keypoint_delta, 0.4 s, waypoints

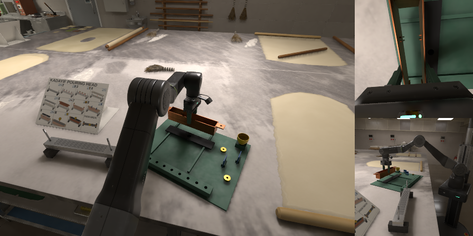R 76 577 746, 0 100 0, -51 1 -86, 52. Base. Camera 677, 0 61 79, 100 0 0

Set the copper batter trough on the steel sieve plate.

R370439461492501491512500503 B500500500
